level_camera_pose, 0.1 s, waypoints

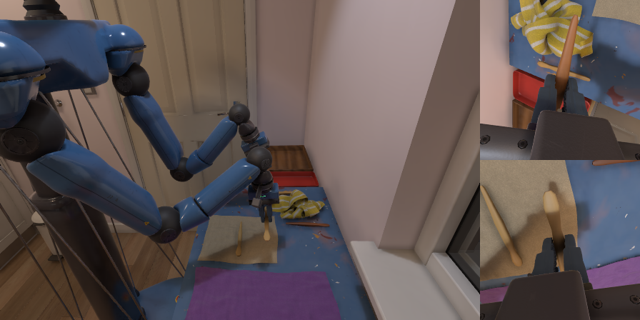R 61 580 644, 9 100 0, 99 -9 -8, 13. L 78 487 833, 42 91 -2, -91 42 5, 13. Base. Camera 1504, -2 48 87, 100 5 0
R515645411509600500599491492013 L520622458542591498409542505013 B500500500

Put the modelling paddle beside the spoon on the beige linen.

R507652414511599500599489490010 L519622458542591498409542505009 B500501500
